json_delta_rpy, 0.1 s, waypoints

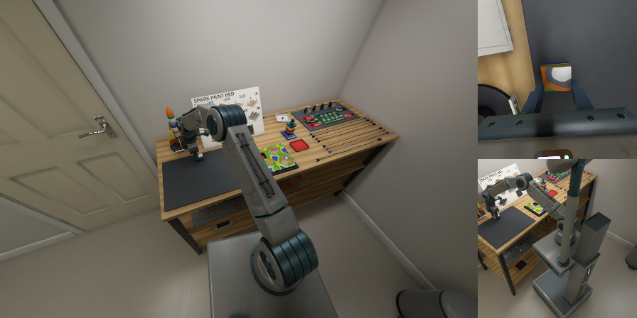R 648 259 43, 1 -1 -100, -98 -18 0, 44. Base. Camera 0 135 715, 64 -13 -75, -19 -98 0

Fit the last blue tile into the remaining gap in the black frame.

{"arm": {"position": {"x": 0.1, "y": 0.2, "z": 0.2}, "rotation": {"roll": 0.0, "pitch": 0.4, "yaw": 0.0}, "grip": 0.31}, "base": {"forward": 0.4, "left": 0.0, "turn_left": 0.0}}
